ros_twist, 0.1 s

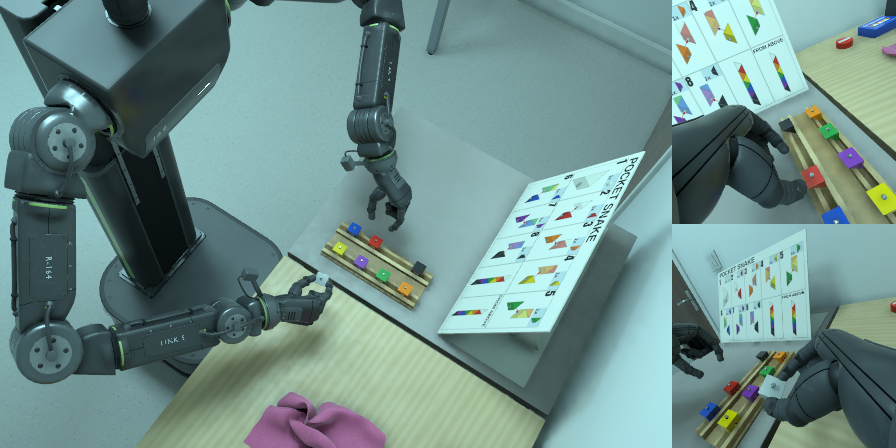R 448 -45 90, -9 88 -47, 99 14 8, 10, tips 13 23 104, 13 54 105, 5 38 53, -9 36 47, -18 35 43. L 474 138 83, 0 -39 -92, -100 -1 0, 20, tips 13 -17 104, 13 -62 105, 5 -36 62, -8 -34 55, -18 -33 50. Base. Camera 700 -488 1292, -22 41 -88, 83 55 5

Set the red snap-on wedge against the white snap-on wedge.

right_twist: {linear: {x: 0.000, y: 0.000, z: 0.000}, angular: {x: 0.00, y: 0.00, z: 0.00}}
right_gripper: {position: 0.000}
right_thumb: {thumb_x: 0.000, thumb_y: 0.000, thumb_z: 0.000}
right_index: {index_x: 0.000, index_y: 0.000, index_z: 0.000}
right_middle: {middle_x: 0.000, middle_y: 0.000, middle_z: 0.000}
right_ring: {ring_x: 0.000, ring_y: 0.000, ring_z: 0.000}
right_little: {little_x: 0.000, little_y: 0.000, little_z: 0.000}
left_twist: {linear: {x: 0.002, y: -0.001, z: -0.015}, angular: {x: 0.00, y: 0.00, z: 0.00}}
left_gripper: {position: 0.020}
left_thumb: {thumb_x: 0.000, thumb_y: 0.000, thumb_z: 0.000}
left_index: {index_x: 0.000, index_y: 0.000, index_z: 0.000}
left_middle: {middle_x: 0.000, middle_y: 0.000, middle_z: 0.000}
left_ring: {ring_x: 0.000, ring_y: 0.000, ring_z: 0.000}
left_little: {little_x: 0.000, little_y: 0.000, little_z: 0.000}
cmd_vel: {linear: {x: 0.000, y: 0.000}, angular: {z: 0.00}}
